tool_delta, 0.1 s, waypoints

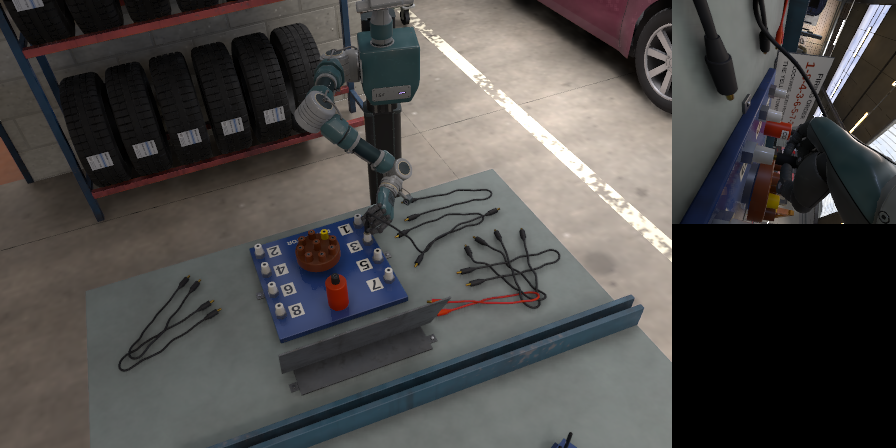R -27 1226 1287, -82 40 -40, 36 -17 -92, 2, tips 13 36 105, 18 62 108, 6 46 63, -10 44 55, -22 42 51. Base. Camera 1283, -6 68 73, 100 9 0

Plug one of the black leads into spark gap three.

R509496506500501498498t507516491i504483491m500500499r500500500l501499502 B500500500
